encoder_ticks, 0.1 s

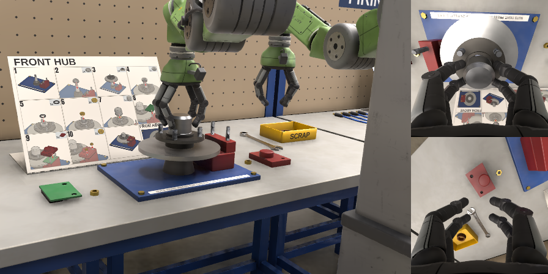R joints 10 4 50 59 120 148 50, 541 -283 168, 0 0 -100, 51 86 0, 37, tips 18 -27 146, 18 26 147, -18 27 147, -18 -26 147. L joints -21 -1 68 34 44 -125 -26, 524 31 136, 0 0 -100, 0 100 0, 48, tips 19 32 146, 18 -33 146, -18 -31 146, -18 30 146. Torso joints 846. Base. Camera -407 579 364, 81 -54 -24, -55 -84 5
2166,2097,2612,2720,3409,3733,2616,37,18,-27,146,18,26,147,-18,27,147,-18,-26,147,1813,2033,2818,2434,2544,630,1757,48,19,32,146,18,-33,146,-18,-31,146,-18,30,146,846,0,0,2048

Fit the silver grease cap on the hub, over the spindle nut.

2166,2097,2613,2720,3409,3733,2616,37,19,-27,146,18,26,147,-18,26,147,-18,-26,147,1813,2033,2818,2434,2544,630,1756,66,18,40,146,18,-42,147,-18,-41,146,-18,40,146,846,0,0,2048
